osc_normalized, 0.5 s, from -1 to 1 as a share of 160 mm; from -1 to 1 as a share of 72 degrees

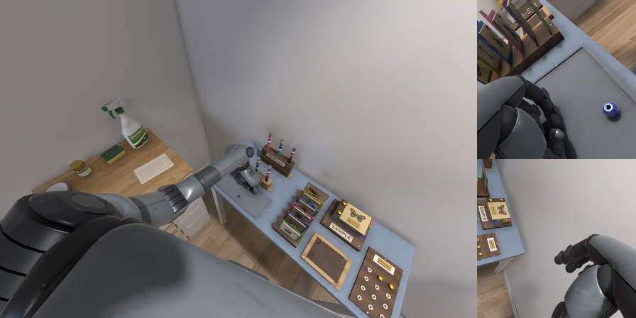R 253 -682 1361, -25 -12 -96, 93 24 -28, 96, tips 17 -13 122, 29 106 123, 6 107 125, -18 107 121. L 499 118 803, 1 0 -100, 29 96 1, 3, tips 17 -31 107, 25 -58 109, 6 -44 75, -13 -40 66. Base. Head 22 53. Camera 118 27 1559, 56 23 -80, 37 -93 0

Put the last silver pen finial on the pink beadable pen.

[0.000, 0.000, 0.000, 0.000, 0.000, 0.000, -1.00, 0.000, 0.000, 0.000, 0.000, 0.000, 0.000, 0.000, 0.000, 0.000, 0.000, 0.000, 0.000, -0.037, 0.018, 0.247, -0.001, 0.002, 0.095, 0.99, 0.004, -0.026, -0.010, 0.000, 0.023, -0.005, 0.000, 0.000, -0.037, 0.000, 0.000, -0.037, 0.000, 0.000, 0.000, 0.000, 0.000]
